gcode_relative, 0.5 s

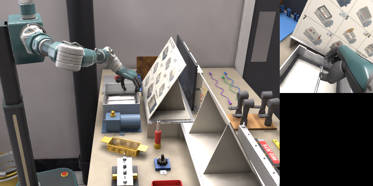R 486 -267 115, 9 5 -99, 93 -35 7, 43, tips 15 18 124, 21 77 125, 4 75 126, -13 76 121, -28 89 109. Base. Camera 34 -1658 810, 30 84 -44, 94 -34 1

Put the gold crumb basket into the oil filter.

G91 G1 X-19.0 Y-9.8 Z45.5 A0.0 B0.0 C0.0 S42.2
M100 (little) 0.0 -8.0 0.0
